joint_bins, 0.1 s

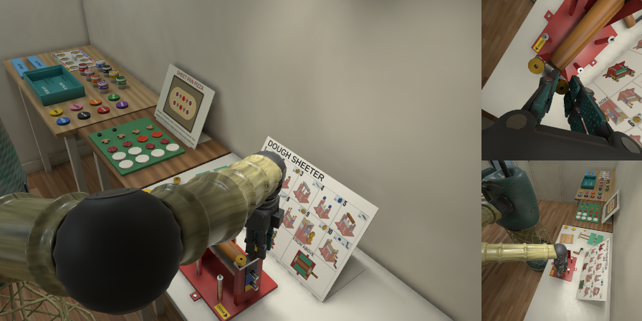R joints 131 50 37 112 -72 -63 -82, 681 -317 195, 0 1 -100, 78 62 1, 21. Torso joints 717. Base. Camera 342 -882 913, 36 73 -58, 91 -42 3

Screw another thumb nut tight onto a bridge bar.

132 123 120 128 133 135 166 22 129 128 128 128
